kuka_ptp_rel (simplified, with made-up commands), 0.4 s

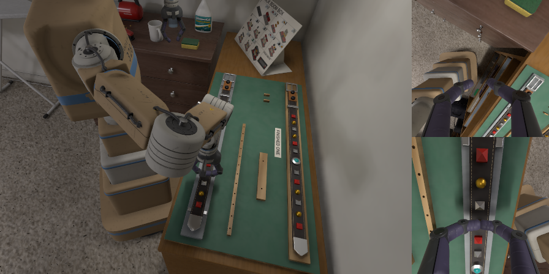R joints 98 71 -120 124 -69 -11 -10, 263 -408 46, 0 0 -100, -87 49 0, 0, tips 0 -7 130, 0 5 131. L joints 128 35 -114 129 -69 22 3, 308 235 213, 0 0 -100, 100 1 0, 25, tips 0 21 146, 0 -20 147. Torso joints 513. Base. Camera 102 -813 757, 23 61 -76, 95 -31 4

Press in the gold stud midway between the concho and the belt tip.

R: PTP_REL {A1 -3.51, A2 -3.05, A3 -0.25, A4 -2.44, A5 3.18, A6 -1.72, A7 0.17}
R: SET_thumb({thumb_x 0.0, thumb_y 6.6, thumb_z -7.2})
R: SET_index({index_x 0.0, index_y -9.3, index_z -11.4})
L: PTP_REL {A1 -0.01, A2 -0.08, A3 0.02, A4 -0.05, A5 0.00, A6 0.02, A7 0.03}
L: GRIP(24.9)
